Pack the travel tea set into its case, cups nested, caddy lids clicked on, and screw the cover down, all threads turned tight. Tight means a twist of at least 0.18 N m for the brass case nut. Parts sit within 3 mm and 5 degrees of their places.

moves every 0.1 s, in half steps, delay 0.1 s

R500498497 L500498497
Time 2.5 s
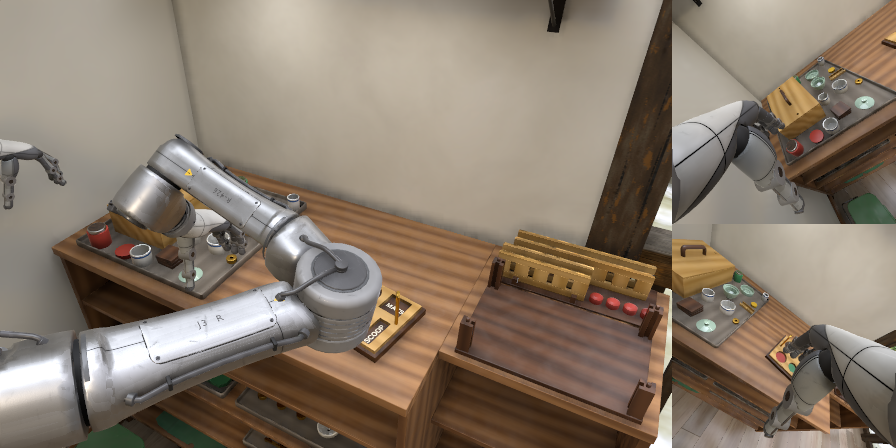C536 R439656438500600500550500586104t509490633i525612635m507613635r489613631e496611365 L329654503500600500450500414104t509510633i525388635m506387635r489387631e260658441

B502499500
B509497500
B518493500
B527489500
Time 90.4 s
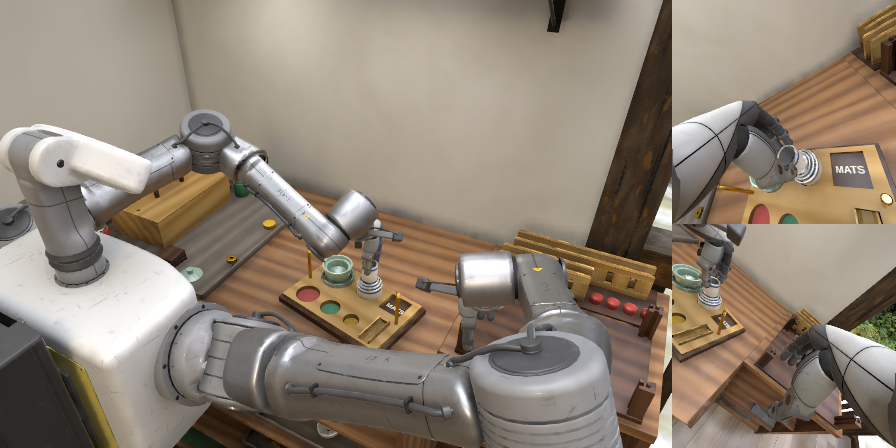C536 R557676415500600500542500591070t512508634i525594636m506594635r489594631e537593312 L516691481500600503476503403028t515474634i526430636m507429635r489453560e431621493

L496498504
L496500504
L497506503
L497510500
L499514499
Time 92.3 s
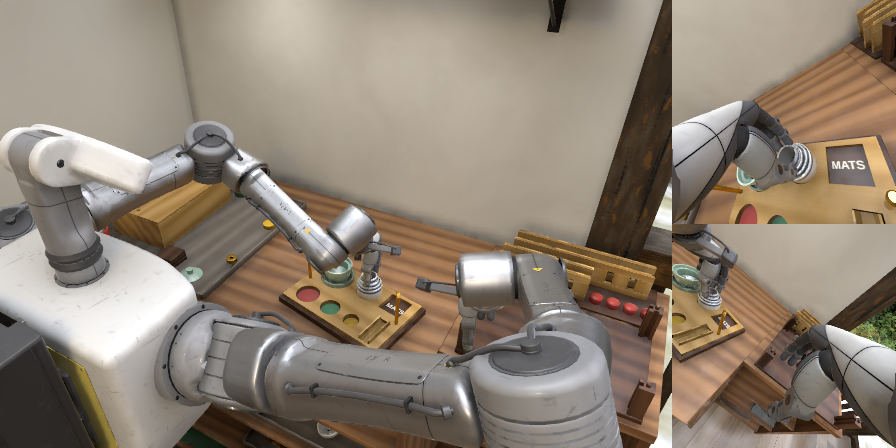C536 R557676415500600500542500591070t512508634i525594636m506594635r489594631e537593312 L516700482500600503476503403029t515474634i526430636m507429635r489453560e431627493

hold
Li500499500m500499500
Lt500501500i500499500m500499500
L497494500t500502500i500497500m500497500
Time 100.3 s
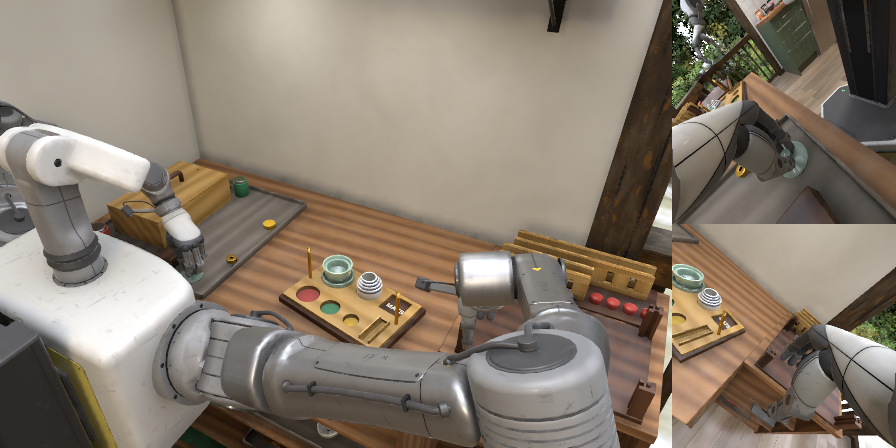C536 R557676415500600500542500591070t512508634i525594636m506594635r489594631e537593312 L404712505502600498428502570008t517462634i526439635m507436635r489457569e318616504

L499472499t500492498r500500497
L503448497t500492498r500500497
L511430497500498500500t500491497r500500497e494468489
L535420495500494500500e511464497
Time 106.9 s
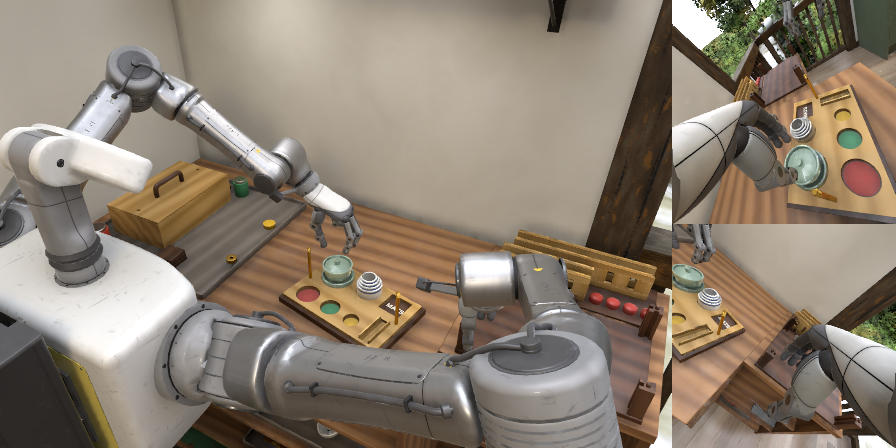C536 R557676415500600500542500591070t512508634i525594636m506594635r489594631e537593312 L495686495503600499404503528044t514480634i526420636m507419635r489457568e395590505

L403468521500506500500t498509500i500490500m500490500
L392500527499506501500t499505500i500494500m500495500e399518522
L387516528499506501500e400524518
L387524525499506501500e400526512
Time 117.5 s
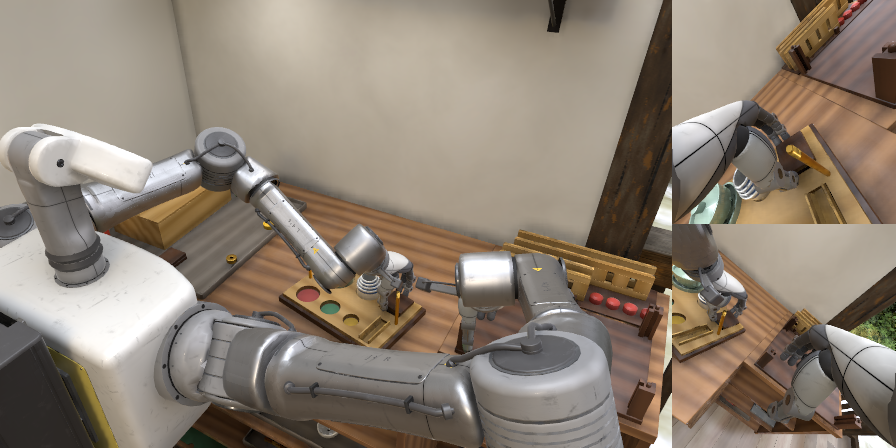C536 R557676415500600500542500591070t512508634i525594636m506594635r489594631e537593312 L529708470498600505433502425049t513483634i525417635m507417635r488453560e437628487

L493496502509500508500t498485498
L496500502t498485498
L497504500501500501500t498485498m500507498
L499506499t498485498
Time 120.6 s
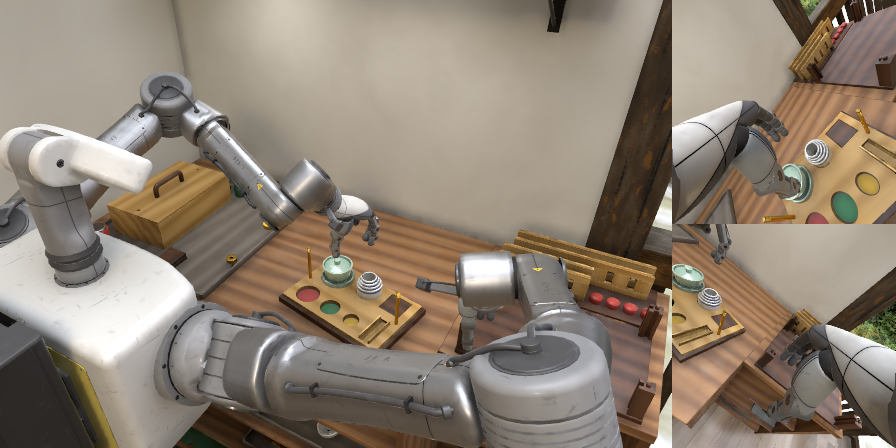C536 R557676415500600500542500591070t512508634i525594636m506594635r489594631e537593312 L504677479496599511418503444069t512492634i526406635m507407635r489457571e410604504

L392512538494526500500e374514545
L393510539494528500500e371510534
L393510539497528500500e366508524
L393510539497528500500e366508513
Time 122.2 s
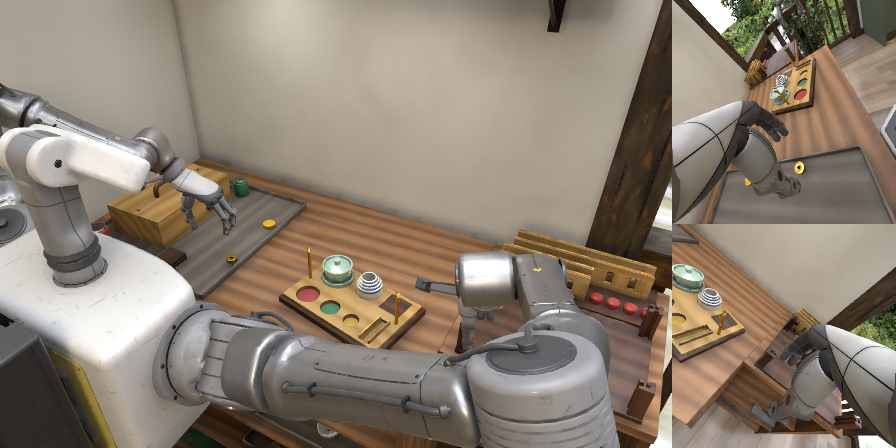C536 R557676415500600500542500591070t512508634i525594636m506594635r489594631e537593312 L418685512504600503402503518069t512492634i526406635m507407635r489457571e316598497

L398512535496528504500
L407528533496526504500e477518489
L420548529497522503500e493516502
L448568520497514503500
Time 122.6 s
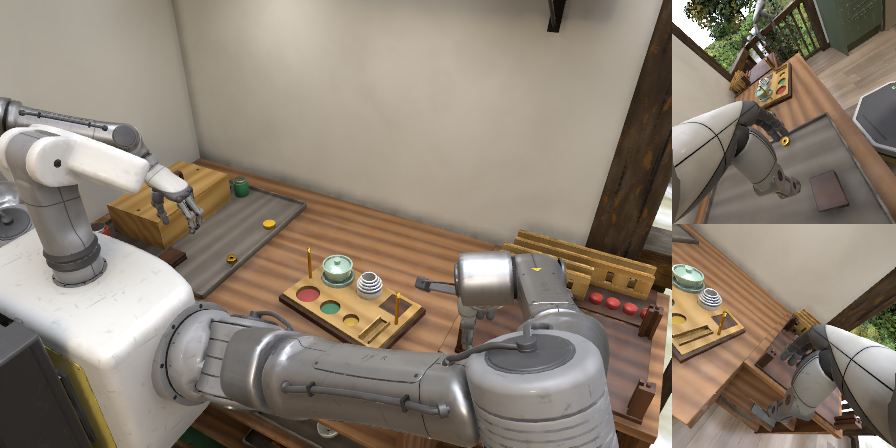C536 R556676415500600500542500591070t512508634i525594636m506594635r489594631e537593312 L397689519503600501407503537069t512492634i526406635m507407635r489457571e306603491

L472576509497506503500
L489562503
L496540499
L500518497
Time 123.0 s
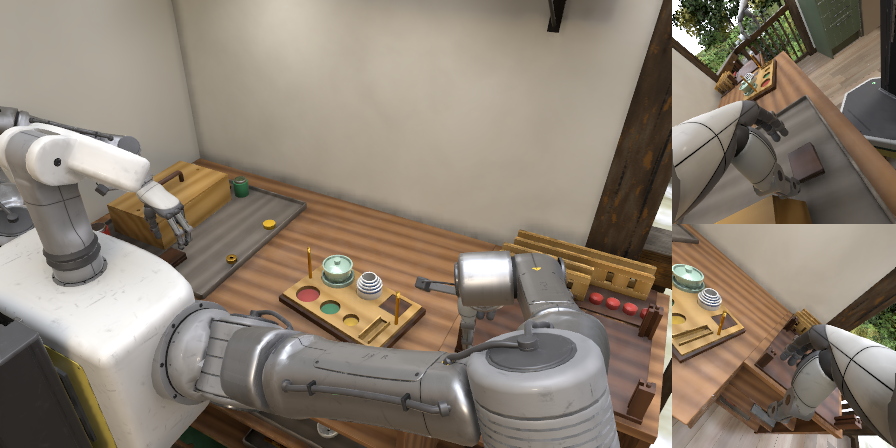C536 R557676415500600500542500591070t512508634i525594636m506594635r489594631e537593312 L390703522502600499410503543069t512492634i526406635m507407635r489457571e307607495

hold
L499498499
hold
L499498499500502500500
L500502500500504500500
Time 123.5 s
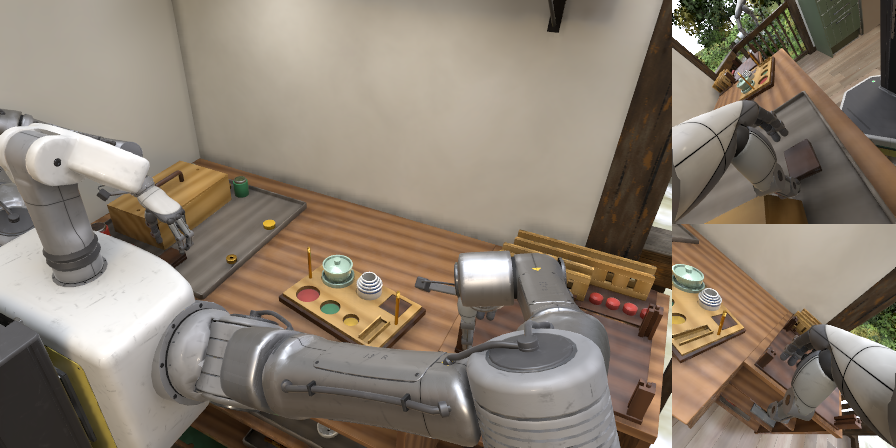C536 R557676415500600500542500591070t512508634i525594636m506594635r489594631e537593312 L390705522502600499410502543069t512492634i526406635m507407635r489457571e308608495

L500508500500506500500
L501520499500508500500
L503528500500508500500
L501530499e520508517
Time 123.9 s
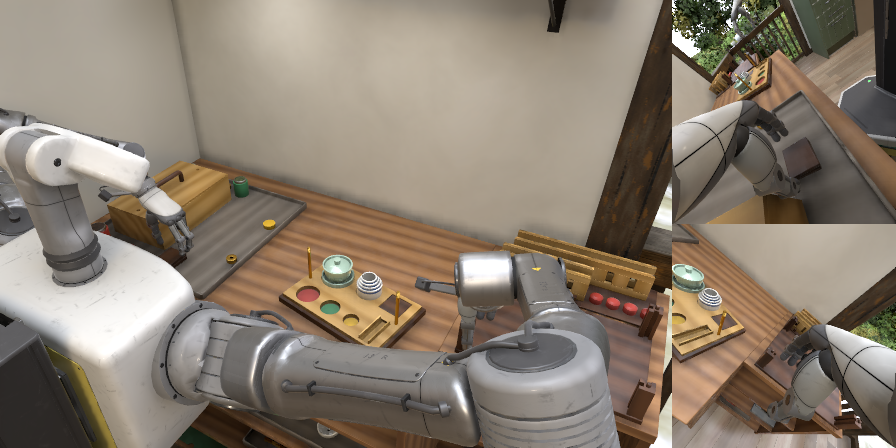C536 R557676415500600500542500591070t512508634i525594636m506594635r489594631e537593312 L390708522502600499412502547069t512492634i526406635m507407635r489457571e309609497

L499524499
hold
L499502499
hold
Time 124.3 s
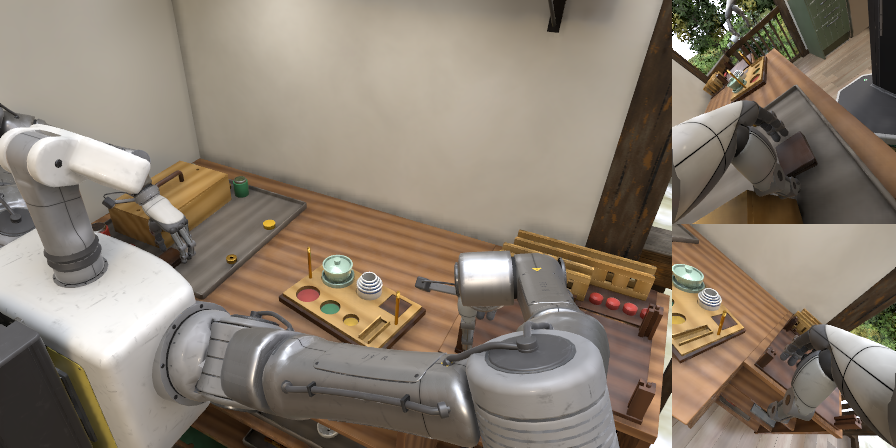C536 R557676415500600500542500591070t512508634i525594636m506594635r489594631e537593312 L391713522502600498413502549069t512492634i526406635m507407635r489457571e312611499

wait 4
L500500497
hold
hold
hold
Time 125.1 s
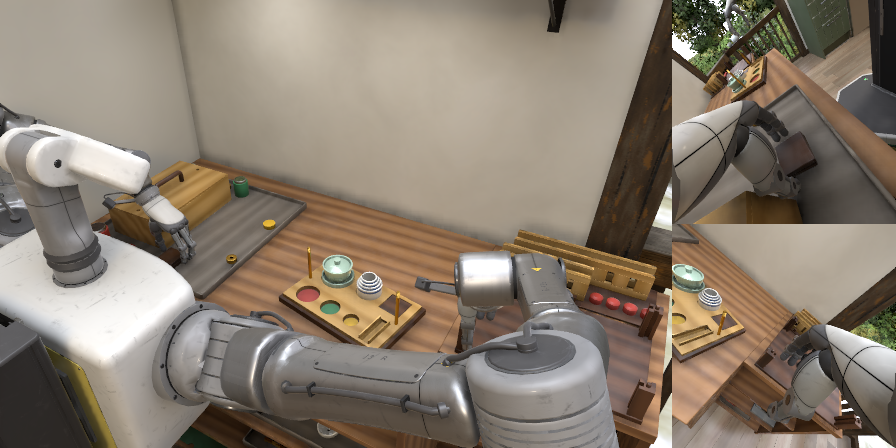C536 R557676415500600500542500591070t512508634i525594636m506594635r489594631e537593312 L391713522502600499413502549069t512492634i526406635m507407635r489457571e312611499

Lt501497500i500503500m500503500
Lt501495500i500505500m500505500
Lm500505500
Lt501495500i500505500m500505500
Lt501496500i500505500m500505500
Lt501496500i500505500m500505500
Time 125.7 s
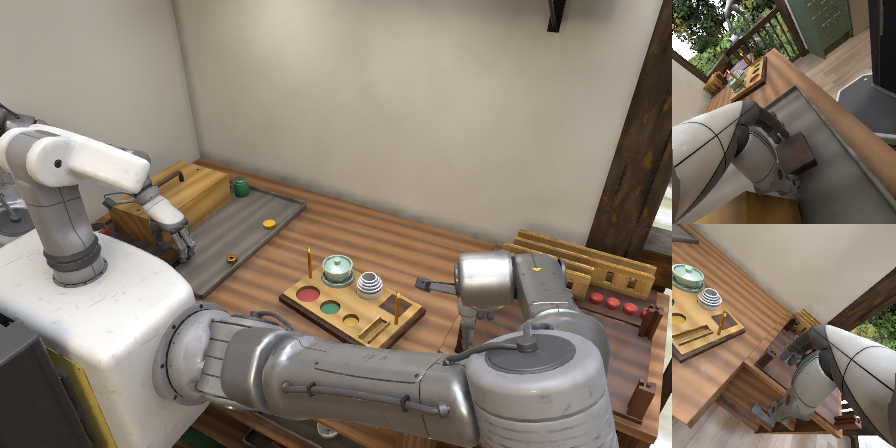C536 R557676415500600500542500591070t512508634i525594636m506594635r489594631e537593312 L391713522502600499413502549059t512487634i526412635m507412635r489457571e312611499

Lt501496500i500505500m500505500
Lt500501500i500505500m500501500
Lt500501500i500501500
Lt500494499i500502499m500503499r500500499
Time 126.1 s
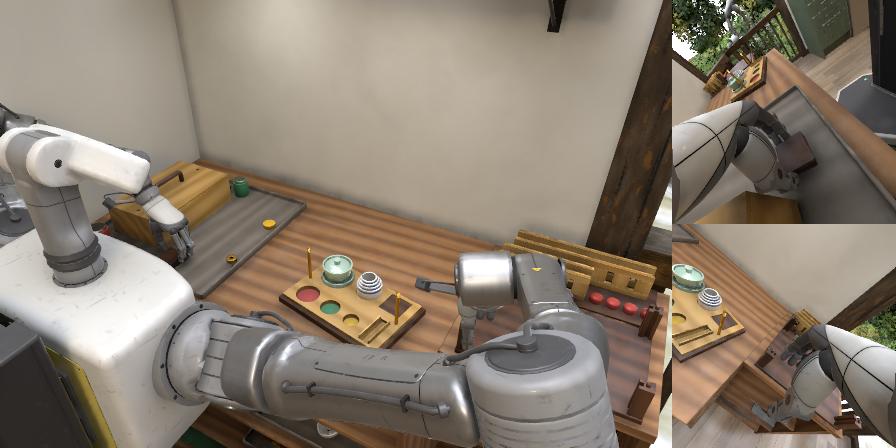C536 R557676415500600500542500591070t512508634i525594636m506594635r489594631e537593312 L391713522502600499413502549052t513485634i526417636m507417636r489457571e312611499

Lt501487499i499503500m500505499r500500497
Lt501484498i499506499m500507498
L499490499t501485498r500500497
L499478499t501485498i500508499m499509498r500500497
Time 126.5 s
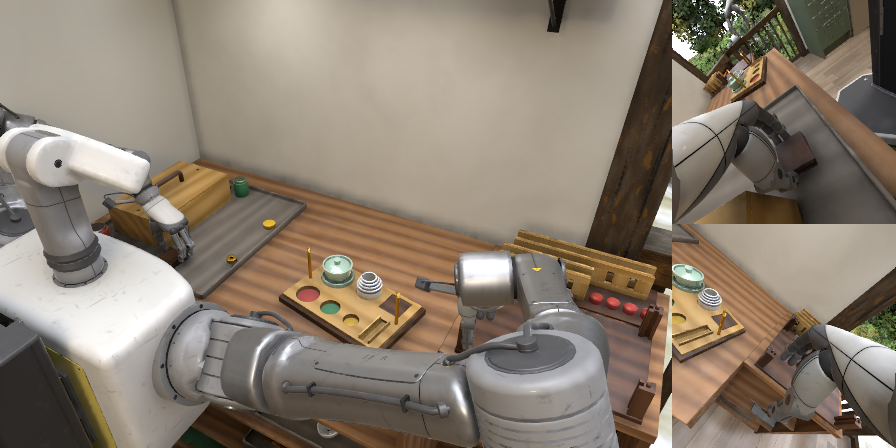C536 R557676415500600500542500591070t512508634i525594636m506594635r489594631e537593312 L391713522502600499413502549050t513483634i525417636m507417635r489457569e312611499

L501458499t501485498r500500497
L503434497t501485498r500500497
L515414493500496500500t501485498r500499497
L534404485500490500500t501485498i499507499m500508499r500499497
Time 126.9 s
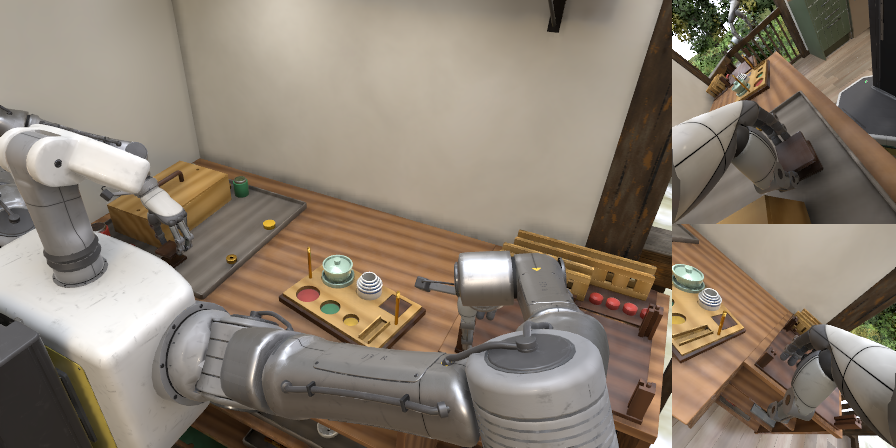C536 R557676415500600500542500591070t512508634i525594636m506594635r489594631e537593312 L391705522502600499413502549049t513483634i526418635m507418635r489457565e310608497

L556416476500484500500t501485498r500499497e505464491
L578440467500478500500t501485498e524466507
L597462462500474500500t501485498m500508498r500499498e540470519
L602480459500472500500t501485498e554470527
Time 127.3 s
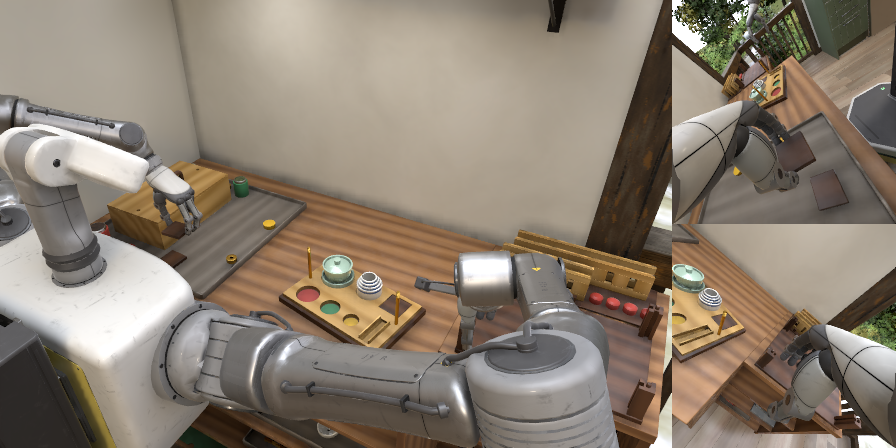C536 R556676415500600500542500591070t512508634i525594636m506594635r489594631e537593312 L402688518502600499408502539049t513483634i526418635m507418636r489455562e310601494

L605488459501470499500t501485498r500498499e570464531
L605490459500470497500t501485498e584454531
L604490458500470497500t501485498e584470531
L602490457500472497500t500485498e570508537
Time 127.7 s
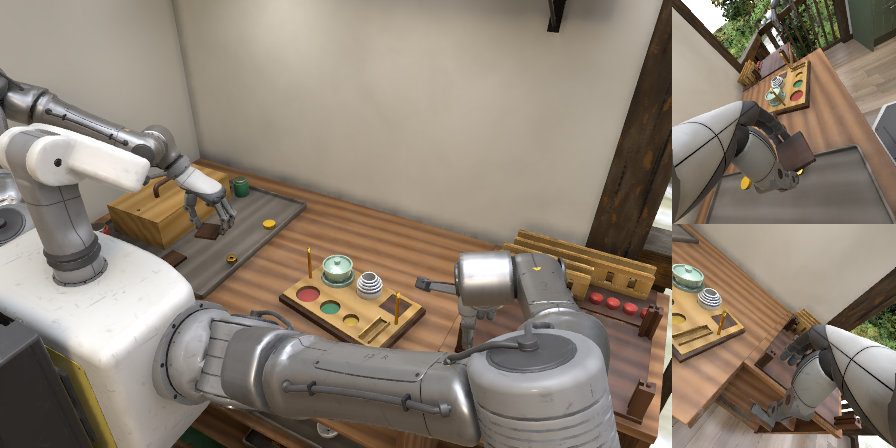C536 R557676415500600500542500591070t512508634i525594636m506594635r489594631e537593312 L424685510501600500402501518049t513483634i526418635m507418636r489453560e324593500

L602490454501472496500t500485498
L602490457501470496500t500485498
L605490459501470496500t500485498
L607490461500470497500t500485498
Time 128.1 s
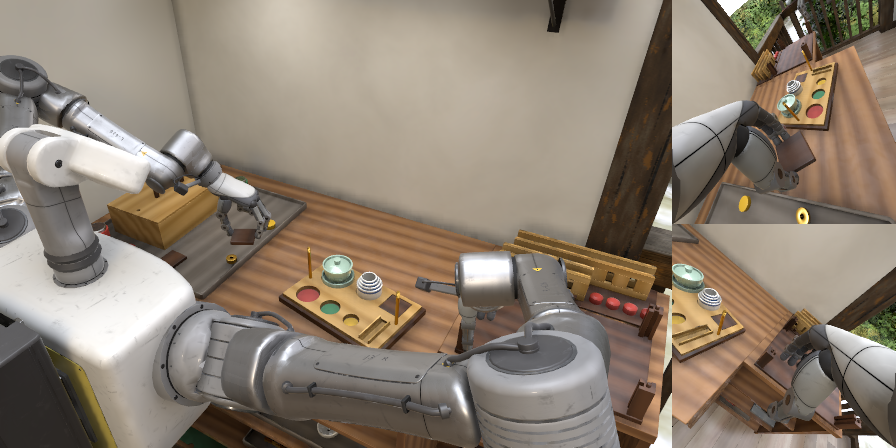C536 R557676415500600500542500591070t512508634i525594636m506594635r489594631e537593312 L446683501501600500400501498049t513483634i526418635m507418635r489453560e339597508

L605490459500470497500t500485498
L607490458500470497500t500485498e622520520
L605490459501470496500t500485498e632514507
L605490459501470499500t500485498e633508497
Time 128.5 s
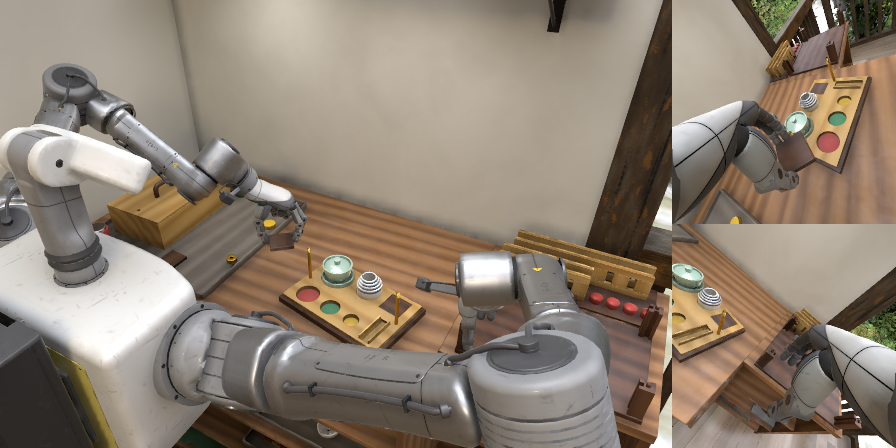C536 R557676415500600500542500591070t512508634i525594636m506594635r489594631e537593312 L468681492501600500403501476049t513483634i526418635m507418635r489453560e362603514

L604490458501470499500t500485498e633506486
L607490458501470499500t500485498e631500476
L607490458501470499500t500485498e631500464
L604490458501470499500t500485498e628504456
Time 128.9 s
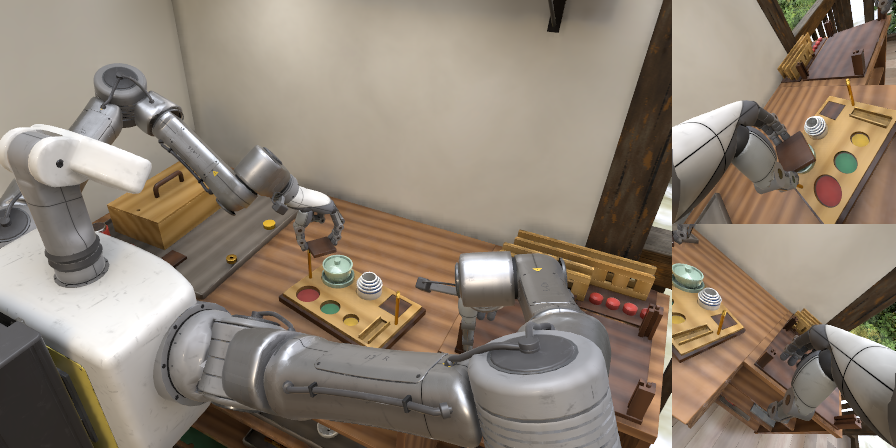C536 R557676415500600500542500591070t512508634i525594636m506594635r489594631e537593312 L491679484501600501410501456049t513483634i526418635m507418635r489453560e390602511

L604494458501470499500t500485498e622504448
L602502459501470499500t500485498e622514439
L597520462501472499500t500485498e614526435
L588544465501476499500t500485498e603544438
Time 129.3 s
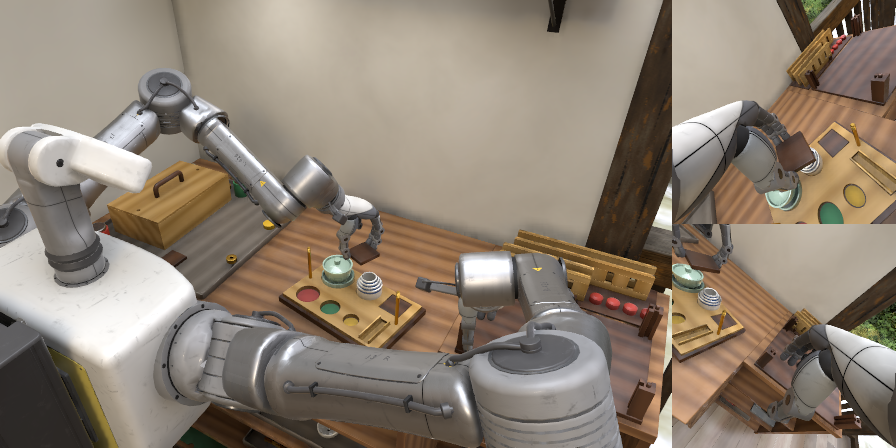C536 R557676415500600500542500591070t512508634i525594636m506594635r489594631e537593312 L513678475501600501422501438049t513483634i526418635m507418635r489453560e415603500

L570566473501480499500t500485498e588558446
L548586482501486499500t500485498e566570460
L527596489501492499500t500485498e547576473
L511592494501496499500t500485498e527570487
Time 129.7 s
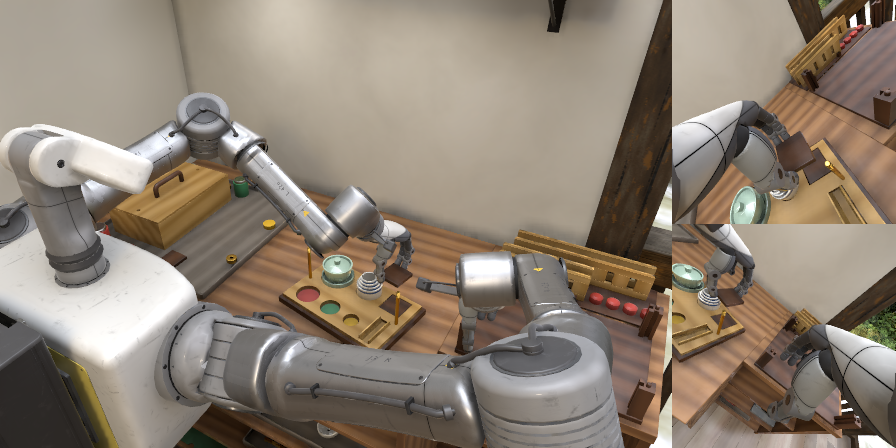C536 R557676415500600500542500591070t512508634i525594636m506594635r489594631e537593312 L528690470501600501432502427049t513483634i526418635m507418635r489453560e433612489

L501576499t500485498e515558493
L497556500t500485498e510544496
L497530500t500485498
L497512500t500485498
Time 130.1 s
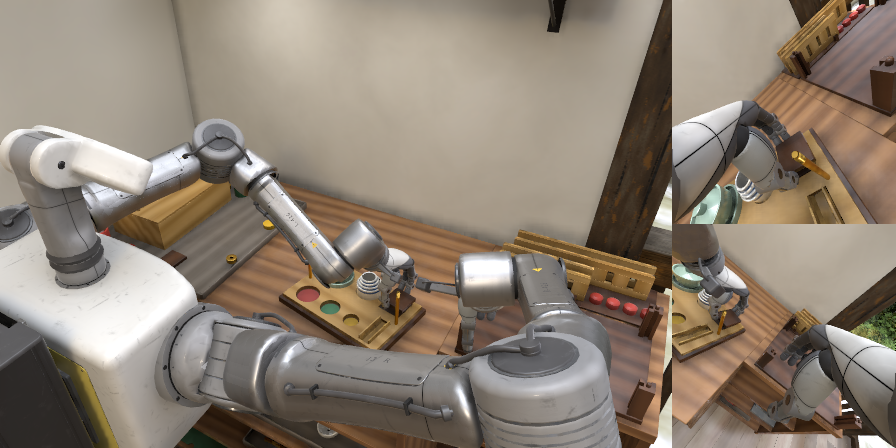C536 R557676415500600500542500591070t512508634i525594636m506594635r489594631e537593312 L530706469501600502433502426049t513483634i526418635m507418635r489453560e437624487

Lt500485498
Lt500485498
Lt500485498
Lt500485498
Lt500485498
L494498500t500485498
Lt500485498
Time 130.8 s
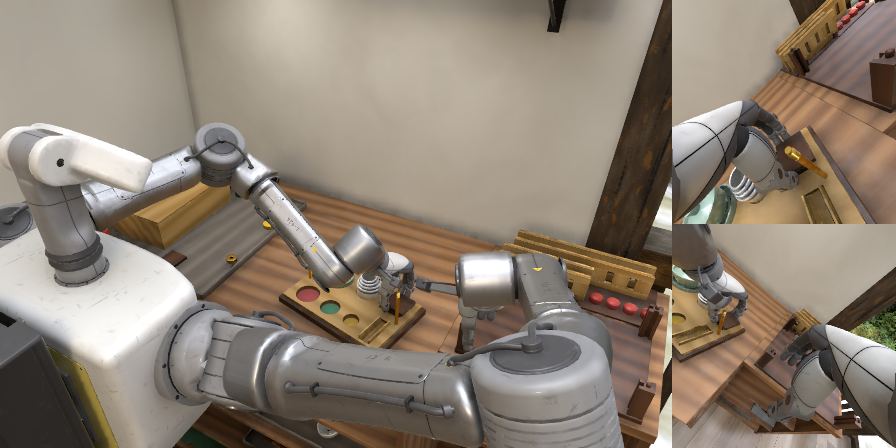C536 R557676415500600500542500591070t512508634i525594636m506594635r489594631e537593312 L530708469501600502433502426049t513483634i526418635m507418635r489453560e437625487

Lt500485498
Lt500485498
Lt500485498
Lt500485498
L496498502499498499500t500485498
L492500503t500485498
L490500504500498500500t500485498
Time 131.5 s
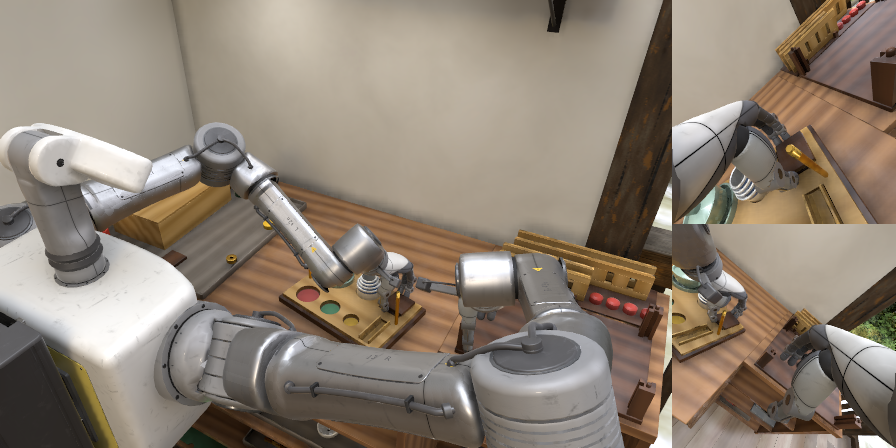C536 R557676415500600500542500591070t512508634i525594636m506594635r489594631e537593312 L530708469501600502433502426049t513483634i526418635m507418635r489453560e437625488

L490500507t500485498
L493502504t500485498
Lt500485498
Lt500485498
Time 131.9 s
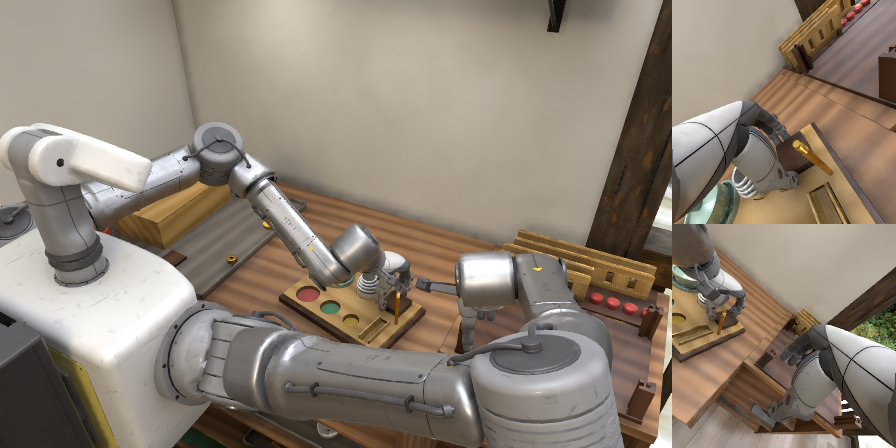C536 R557676415500600500542500591070t512508634i525594636m506594635r489594631e537593312 L529709471501600502434502425049t513483634i526418635m507418635r489453560e436626489

L499500499t500485498
Lt500485498
Lt500485498
L497500500t500485498
Lt500485498
Lt500488498i500505499m500506498
Lt500495500i500502500m500502500
Lt500501500i500499500m500499500
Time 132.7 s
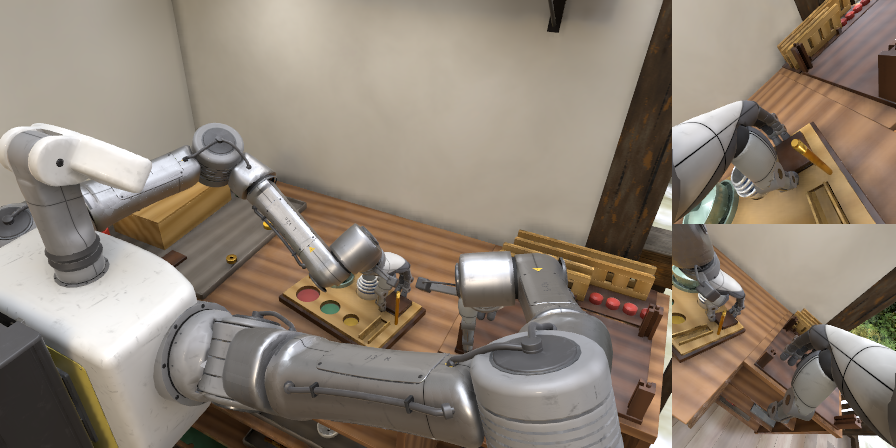C536 R557676415500600500542500591070t512508634i525594636m506594635r489594631e537593312 L529709470501600502434502425049t513483634i526418635m507417635r489453560e436626489

hold
Lt500501500i500499500
Lt500501500m500499500
L496498499500502500500t499503500i500498500m500498500
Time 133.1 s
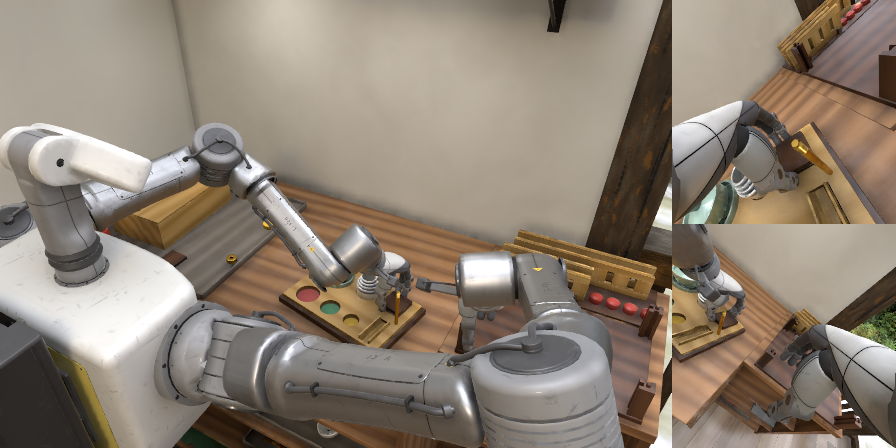C536 R557676415500600500542500591070t512508634i525594636m506594635r489594631e537593312 L529709471501600501434502425052t513484634i526416635m507416636r489453560e436626489

L496488499t499507500i500493500m500493500r500501503
L497472500t498511500i500491500m500491500r500501505
L497444500501500499500t499506500r500501506e494462500
L494420500t500501500m500497500r500501506e492446500
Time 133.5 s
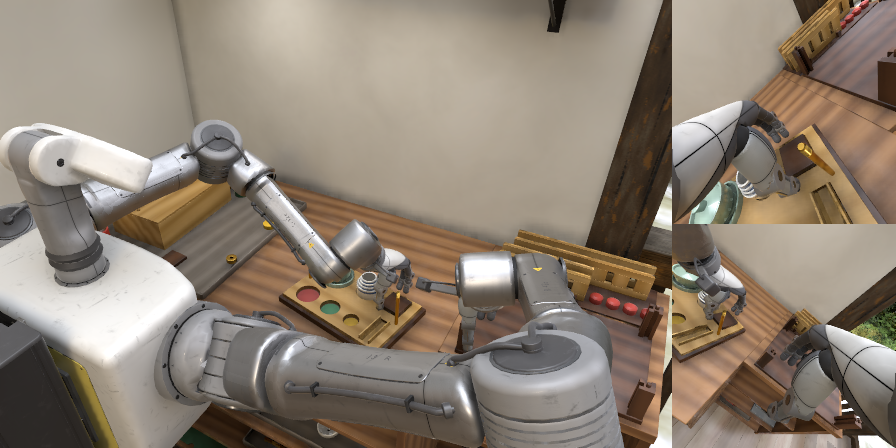C536 R557676415500600500542500591070t512508634i525594636m506594635r489594631e537593312 L529706470501600501433502425068t512492634i526408636m507408636r489454564e435624489

L483402503500504500500r500501505e476434510
L470396508500508500500r500502504e464430518
L448406520501514501500e443432531
L428422526501520501500e422440544
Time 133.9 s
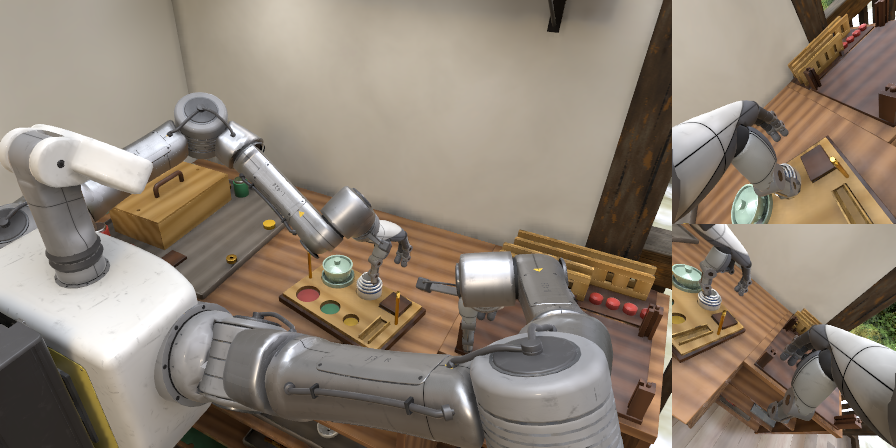C536 R557676415500600500542500591070t512508634i525594636m506594635r489594631e537593312 L525686472502600502431503428069t512492634i526406636m507406636r489456570e430611492

L410448533500524503500r500500501
L398472538500528503500
L393492539500530503500e388490556
L391500539501530501500e385494548
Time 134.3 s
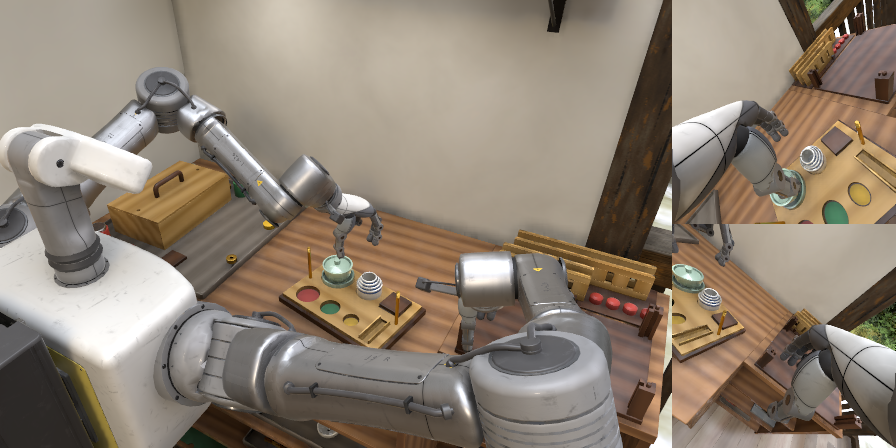C536 R557676415500600500542500591070t512508634i525594636m506594635r489594631e537593312 L506676479502600503419503442069t512492634i526406636m507406636r489456571e411602502

L391506539501530501500
L391506537502530504500
L391508539502530504500
L391506539501530501500e373498514
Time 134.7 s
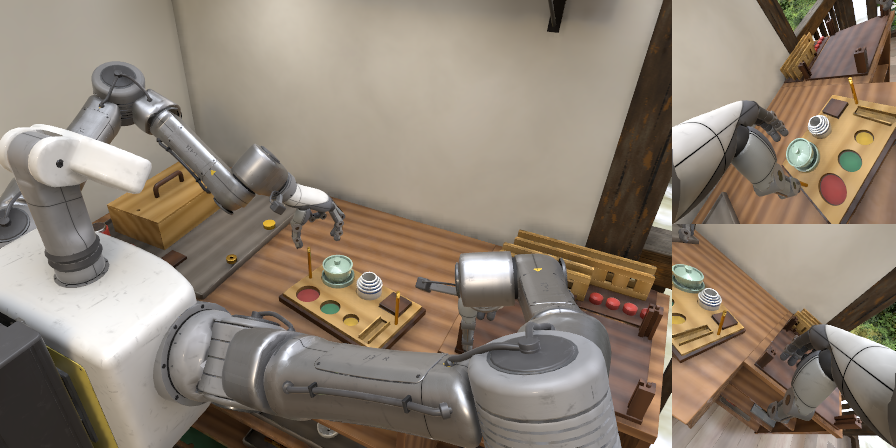C536 R557676415500600500542500591070t512508634i525594636m506594635r489594631e537593312 L484677487501600504408503461069t512492634i526406636m507406636r489456571e386601512

L391506539501530501500
L391506539501530501500
L391508539500528503500
L392506538500528503500
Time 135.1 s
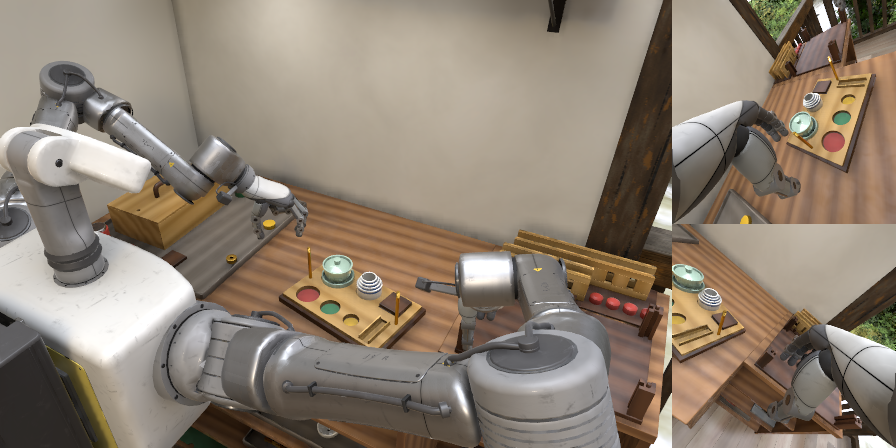C536 R557676415500600500542500591070t512508634i525594636m506594635r489594631e537593312 L462679495502600506402503482069t512492634i526406636m507406636r489456571e358601513

L392506538501530501500e392472463
L389506538501530501500
L391506539501530501500
L391506539501530501500
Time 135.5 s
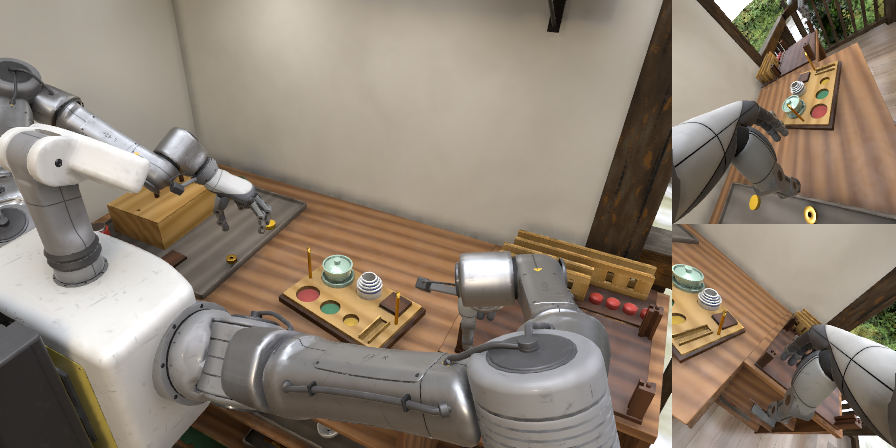C536 R557676415500600500542500591070t512508634i525594636m506594635r489594631e537593312 L440680503503600507400503503069t512492634i526406636m507406636r489456571e334597506

L392506541503528503500
L392504541503528503500
L393506539501530501500
L392506538501530501500
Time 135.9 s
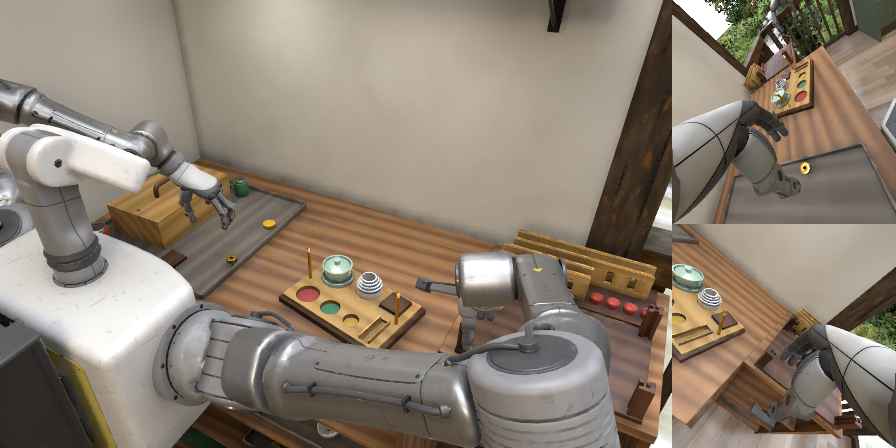C536 R557676415500600500542500591070t512508634i525594636m506594635r489594631e537593312 L418681512505600508403503524069t512492634i526406636m507406636r489456571e318592496

L393516536500530503500
L399528533500528503500e464524480
L417552529501524501500
L440576523501518501500
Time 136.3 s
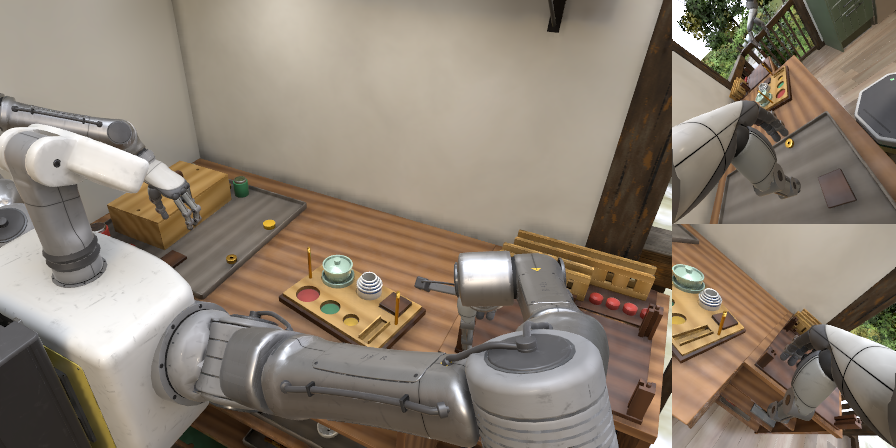C536 R556676415500600500542500591070t512508634i525594636m506594635r489594631e537593312 L397685519507599508410503543069t512492634i526406636m507406636r489456571e305600489

L462590514499510501500
L480588506499504501500
L493568502e523518528
L497544497e517510519
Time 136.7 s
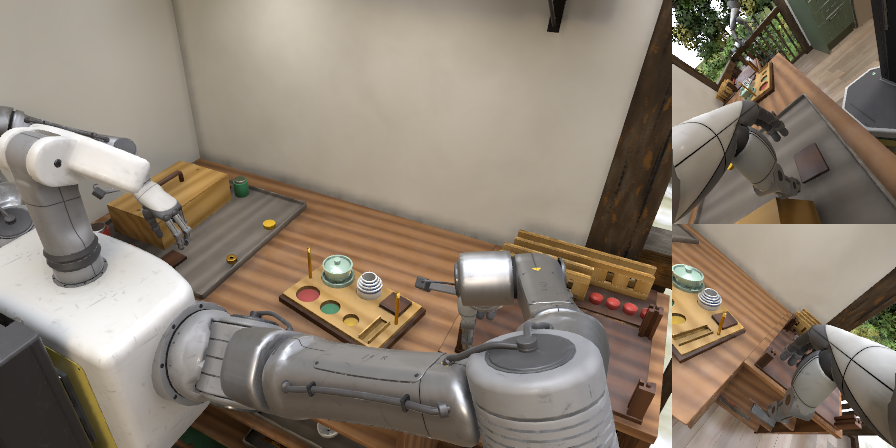C536 R557676415500600500542500591070t512508634i525594636m506594635r489594631e537593312 L390703522507599507413503549069t512492634i526406636m507406636r489456571e306605492

L499520499e512504511
hold
L499498499
hold
hold
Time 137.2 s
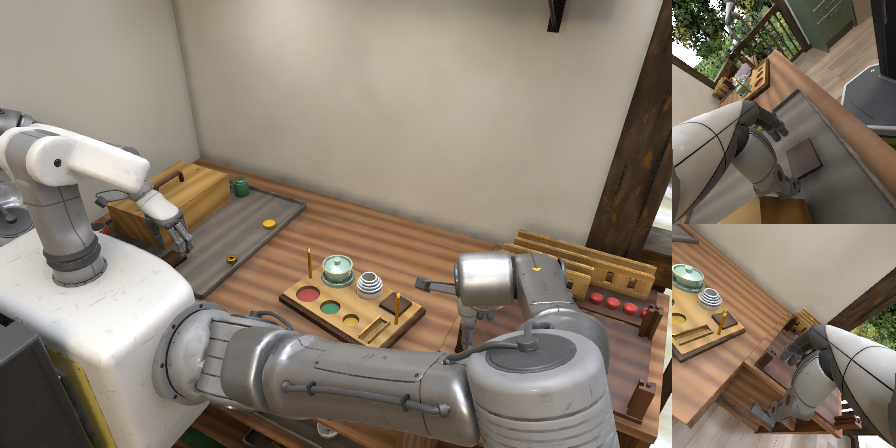C536 R557676415500600500542500591070t512508634i525594636m506594635r489594631e537593312 L390708522507599507413502549069t512492634i526406636m507406636r489456571e308606495

hold
hold
L501498499
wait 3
L499504499500504500500
L499510499500506500500
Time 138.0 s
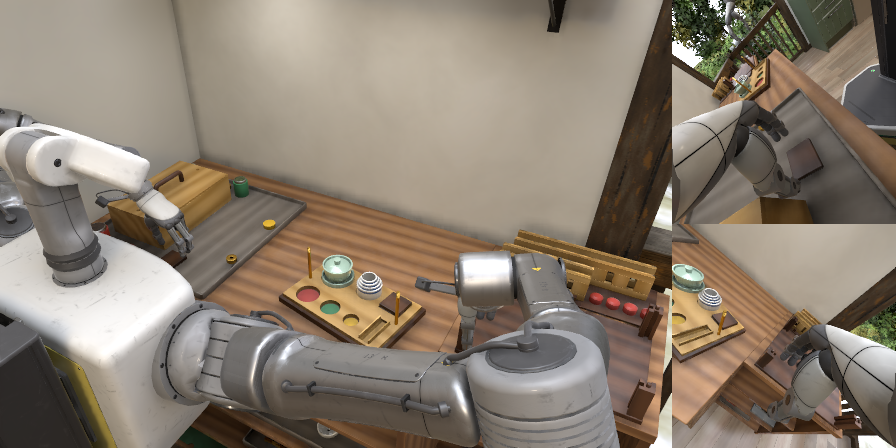C536 R557676415500600500542500591070t512508634i525594636m506594635r489594631e537593312 L391707522507599507413502549069t512492634i526406636m507406636r489456571e308606495

L500520500500506500500
L499530499500506500500
L499530499
L499522499
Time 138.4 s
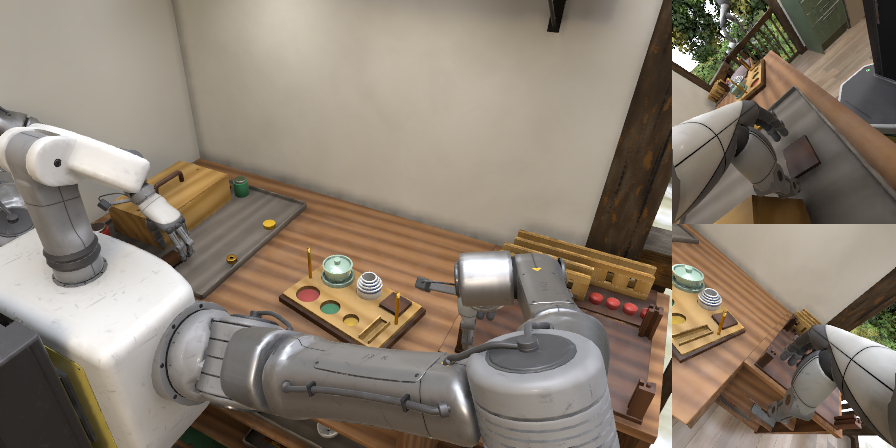C536 R557676415500600500542500591070t512508634i525594636m506594635r489594631e537593312 L391712522507599507415502553069t512492634i526406636m507406636r489456571e310609497

L499510499
hold
hold
hold
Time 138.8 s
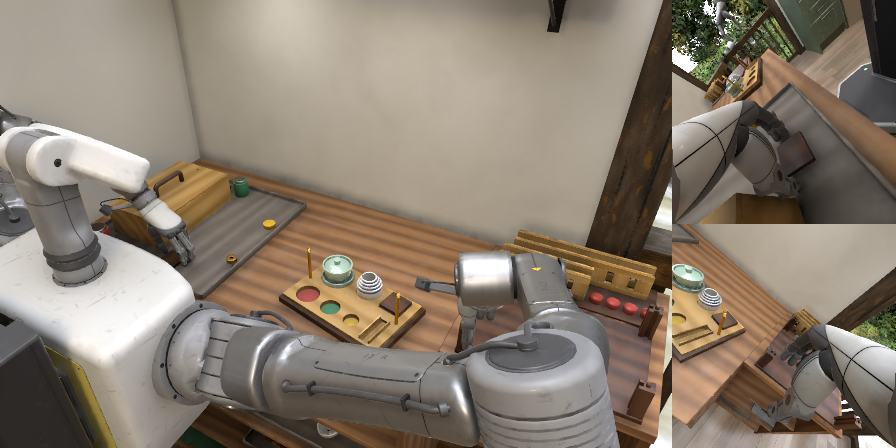C536 R557676415500600500542500591070t512508634i525594636m506594635r489594631e537593312 L391715522507599507415502553069t512491634i526406636m507406636r489456571e311610498

Lt500498500i500501500m499502500
Lt501495500i500505500m499505500
hold
Lt501495500i500505500m500505500
Lt501496500i500505500m500505500
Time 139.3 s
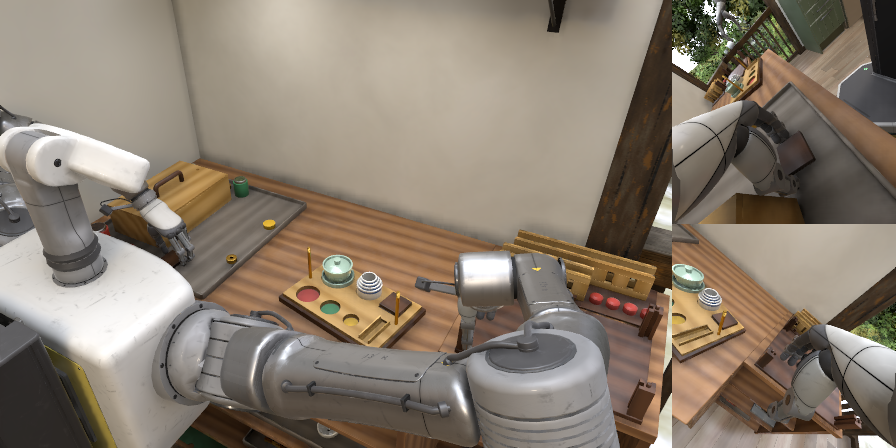C536 R557676415500600500542500591070t512508634i525594636m506594635r489594631e537593312 L391715522507599507415502553061t512488634i526411636m506411636r489456571e311610498

Lt501496500i500505500m500505500
Lt501496500i500505500m500506500
Lt501496500i500505500m500506500
Lt500501500i500505500m500501500
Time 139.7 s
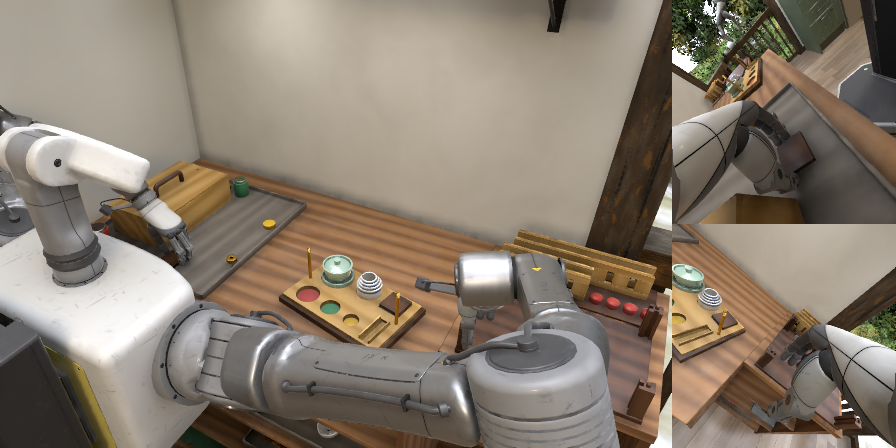C536 R557676415500600500542500591070t512508634i525594636m506594635r489594631e537593312 L391715522507599507415502553052t513485634i526416636m506417636r489456571e311610498

Lt500499500i500501500m500501499
L499500499t500493500i499502500m500504499r500500499
Lt501487499i499504499m500506498r500500497
L499498499t501483498i499507499m500508498
L499488499t501485498r500500497
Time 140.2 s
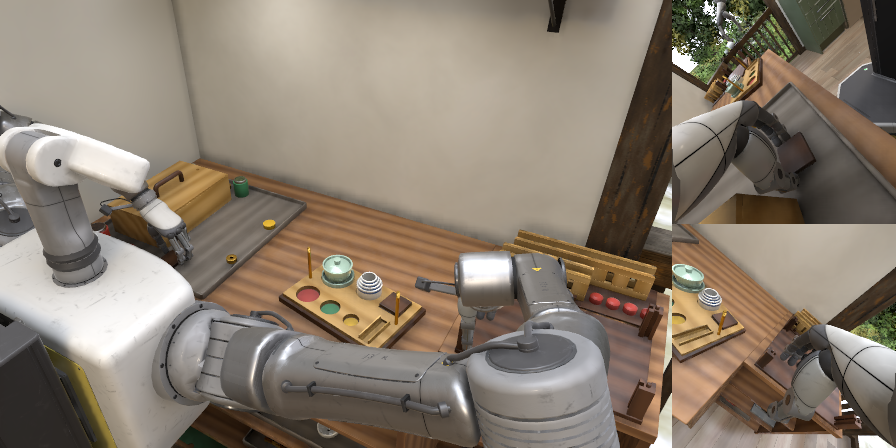C536 R557676415500600500542500591070t512508634i525594636m506594635r489594631e537593312 L391715522507599507415502553050t513484634i525418636m506418635r489456570e311610498

L501470499t501484498i500507499m500508498r500500497
L503444497t501484498r500500497e490476485
L506422494500498500500t501484498r500500497e485468478
L522408488500492500500t501484498i499507499r500499497e487466476
